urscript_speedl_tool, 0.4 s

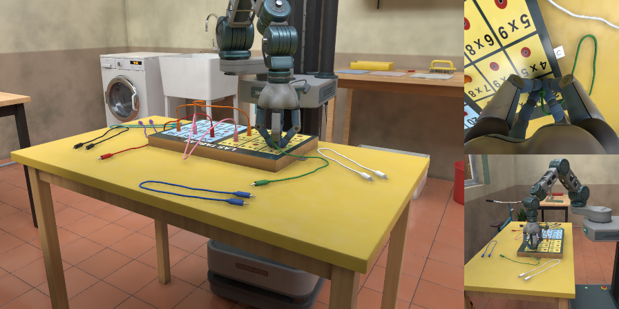R 119 296 1030, 0 100 0, -20 0 -98, 8, tips 0 -12 157, 13 0 157, 0 14 157, -13 0 157. Base. Camera 349, 0 31 95, 100 1 0

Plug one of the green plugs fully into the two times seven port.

speedl(in_tool([0.007, -0.004, 0.002, 0.00, 0.00, 0.00]), a=5)
rq_move(255)
set_thumb([0.000, 0.003, -0.003])
set_index([-0.006, 0.000, -0.003])
set_middle([0.000, -0.005, -0.004])
set_ring([0.006, 0.000, -0.006])
set_base([0.000, 0.000, 0.000])
